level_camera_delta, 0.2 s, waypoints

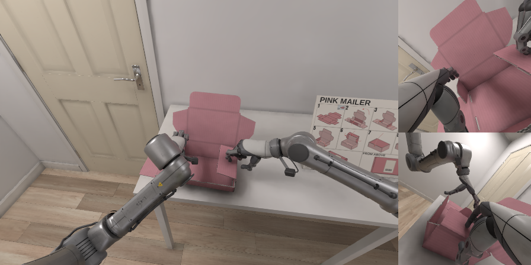R 138 560 440, -35 93 13, -88 -37 30, 22, tips 15 25 122, 17 79 124, 7 47 80, -11 44 71. L -67 564 466, 1 99 11, -11 11 -99, 104, tips 6 39 115, 24 -142 112, 6 -143 112, -11 -143 108. Base. Camera 644, 0 67 74, 100 0 0

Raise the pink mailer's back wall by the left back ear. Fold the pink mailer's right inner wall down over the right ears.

R501506500499500499500t500500500i499500501m500500500r500500499 L500514501500500500500t500501500i500500500m500500500r500501500 B500500500
